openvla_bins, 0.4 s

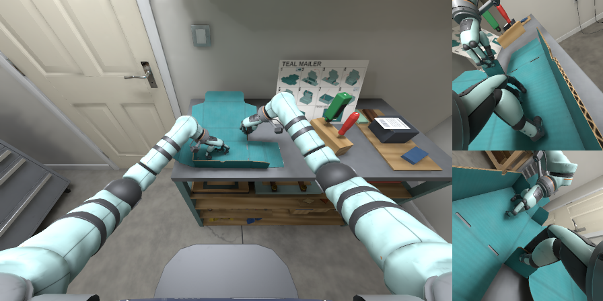R 96 -80 681, -1 44 90, -100 -7 2, 0, tips 10 34 104, 14 44 105, 4 44 105. L -36 25 676, 6 75 66, -94 27 -23, 37, tips 14 -5 94, 14 -73 96, 5 -36 62. Base. Head 0 46. Camera 545, 0 -63 -78

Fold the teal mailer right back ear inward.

118 157 125 124 157 164 0 128 128 128 128 128 128 128 128 128 128 128 128 128 128 128 105 127 127 128 127 127 128 128 128 128 128 128 128 128 128
